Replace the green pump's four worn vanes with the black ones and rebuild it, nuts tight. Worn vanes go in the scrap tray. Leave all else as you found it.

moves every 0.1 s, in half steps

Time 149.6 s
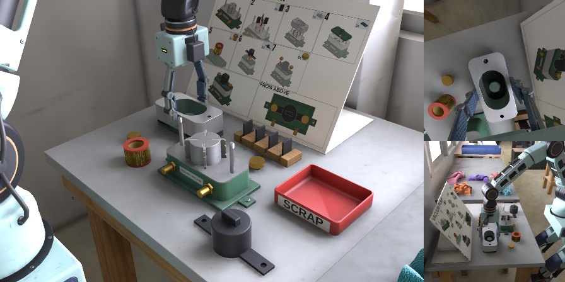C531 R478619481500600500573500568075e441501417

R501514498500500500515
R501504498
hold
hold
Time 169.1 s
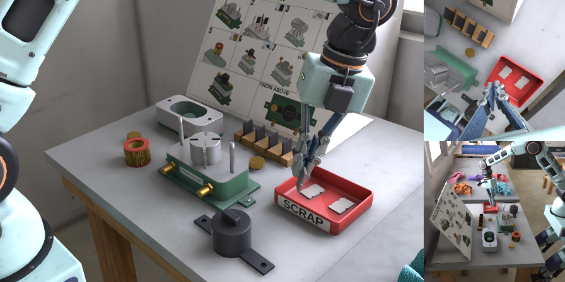C531 R529610412475597501597525497002e469504400

R529552481499500502500
R512530493
R503514499501500498510
R500504500
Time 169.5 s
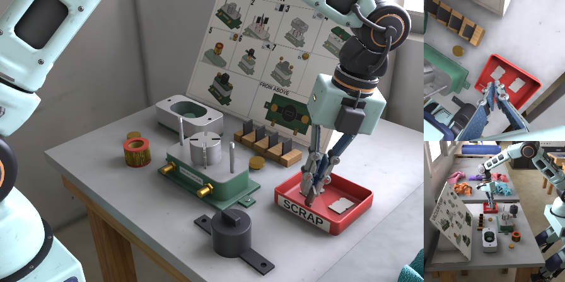C531 R533618409474597501596526497008e475509400

hold
hold
hold
hold
hold
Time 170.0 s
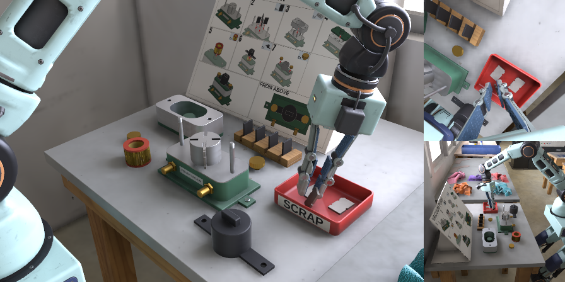C531 R533618409474597501597526497016e474509400

R500490500
R497474501
R488444504498500499500e469474499
R471418507498500496500e445454493
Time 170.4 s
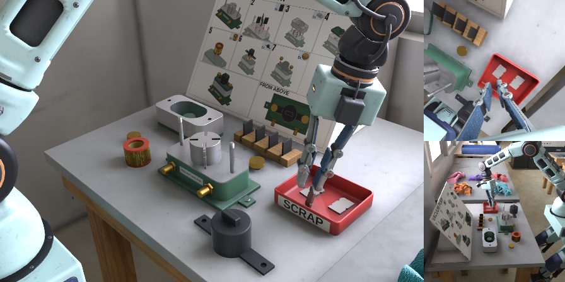C531 R532612410475597501597525497016e471506400

R440406515499500490500e410428477
R409408519500500486500e379416459
R385432525499500483500
R377460527498500482500
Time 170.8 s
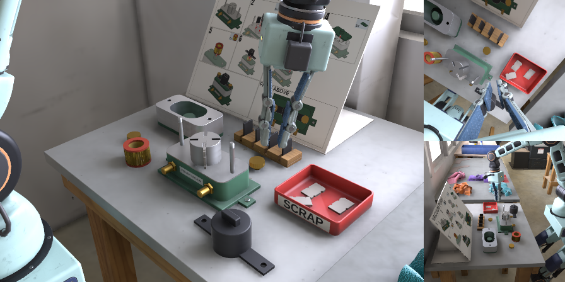C531 R514594414486599501599514497016e447489391

R381484527498500482500
R394502523498500484500
R421522518499500490500
R450534510499500494500
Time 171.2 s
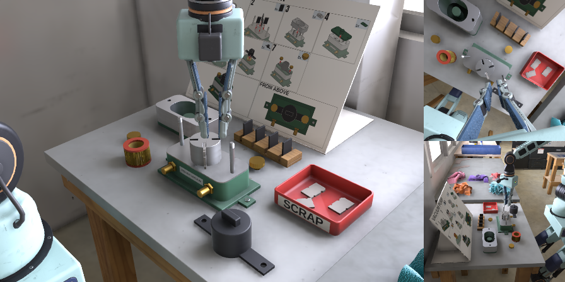C531 R491593419499600500600501496016e429482375

R475532505
R491520503
hold
R500502500
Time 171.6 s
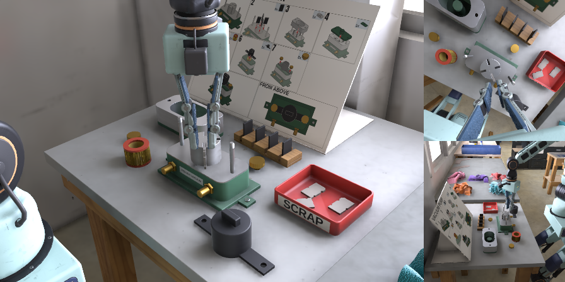C531 R488598420500600499600500496016e429482376

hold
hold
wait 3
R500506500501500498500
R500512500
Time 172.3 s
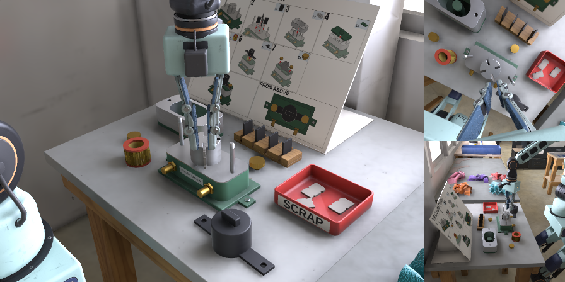C531 R488599420500600500600500496016e429482376

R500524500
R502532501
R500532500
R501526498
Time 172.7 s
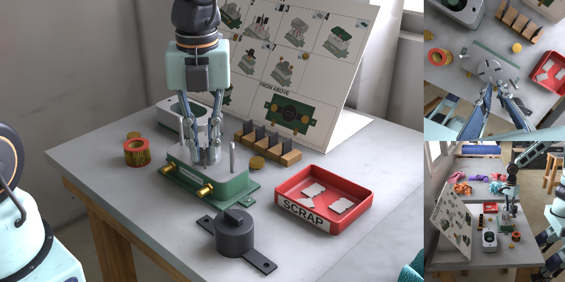C531 R488606420500600499600500496016e431482380

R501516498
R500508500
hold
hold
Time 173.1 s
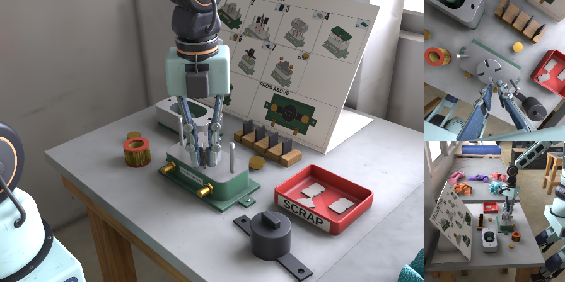C531 R488607420500600500600500496016e431483381

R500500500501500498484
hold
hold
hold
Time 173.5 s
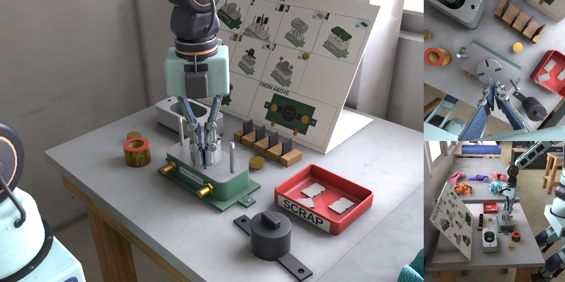C531 R488607420501600500600499496003e431483380

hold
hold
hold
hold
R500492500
